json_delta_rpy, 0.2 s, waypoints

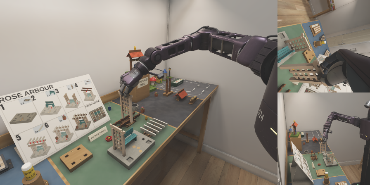R 542 -189 233, 48 -11 -87, 29 96 4, 1, tips 13 32 104, 21 46 105, 5 46 105, -9 35 47, -17 32 45. Base. Camera 281 322 471, 34 -86 -38, -94 -35 -3

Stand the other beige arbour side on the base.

{"arm": {"position": {"x": -38.3, "y": -12.3, "z": -18.4}, "rotation": {"roll": 0.1, "pitch": 0.5, "yaw": 0.5}, "grip": 0.00, "thumb": {"thumb_x": 2.1, "thumb_y": 16.9, "thumb_z": -6.9}, "index": {"index_x": -2.4, "index_y": -8.5, "index_z": -3.1}, "middle": {"middle_x": -0.2, "middle_y": -8.6, "middle_z": -4.0}, "ring": {"ring_x": -0.3, "ring_y": 0.3, "ring_z": -0.5}, "little": {"little_x": 0.4, "little_y": 0.7, "little_z": 0.2}}, "base": {"forward": 0.0, "left": -0.1, "turn_left": 0.0}}
